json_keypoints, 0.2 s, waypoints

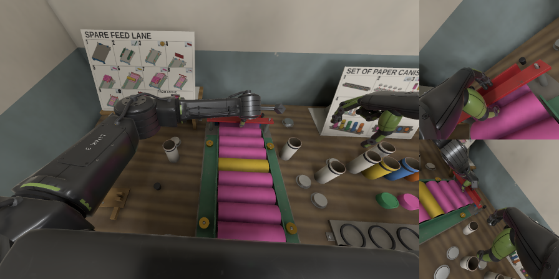R 362 -351 293, 0 0 -100, 91 41 0, 70, tips 15 4 124, 24 89 125, 6 90 125, -10 40 66, -21 39 59. L 555 -108 115, 11 0 -99, -99 0 -11, 48, tips 15 -15 124, 24 -78 126, 6 -78 125, -10 -41 64, -22 -39 58. Base. Head 3 55. Camera 95 0 606, 57 3 -82, 5 -100 0
{"right": {"points": [361.8, -351.3, 412.7, 320.5, -369.6, 292.7, 402.8, -332.2, 292.7], "thumb": [14.9, 3.9, 124.5], "index": [23.6, 89.2, 125.2], "middle": [6.0, 89.5, 125.3], "ring": [-9.8, 40.4, 66.5], "little": [-20.9, 38.8, 59.5]}, "left": {"points": [541.8, -108.5, 234.7, 521.0, -108.3, 111.7, 588.6, -108.4, 119.1], "thumb": [15.2, -15.0, 124.4], "index": [23.8, -78.4, 125.8], "middle": [6.4, -77.8, 125.1], "ring": [-10.3, -41.1, 64.0], "little": [-21.8, -39.5, 58.2]}, "base": [0.0, 0.0, 0.000], "head": [0.051, 0.958]}

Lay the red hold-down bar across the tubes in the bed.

{"right": {"points": [362.0, -351.3, 412.6, 320.5, -369.7, 292.7, 403.1, -332.2, 292.6], "thumb": [14.4, 3.8, 124.5], "index": [23.5, 89.7, 125.1], "middle": [6.0, 89.3, 125.4], "ring": [-9.9, 40.1, 66.0], "little": [-20.6, 38.9, 59.7]}, "left": {"points": [544.0, -108.5, 245.4, 522.5, -108.4, 122.3, 591.2, -108.4, 129.8], "thumb": [15.3, -15.1, 124.4], "index": [23.8, -78.5, 125.8], "middle": [6.7, -79.1, 125.5], "ring": [-10.3, -41.1, 65.5], "little": [-21.5, -39.4, 58.4]}, "base": [-0.1, -0.1, 0.000]}
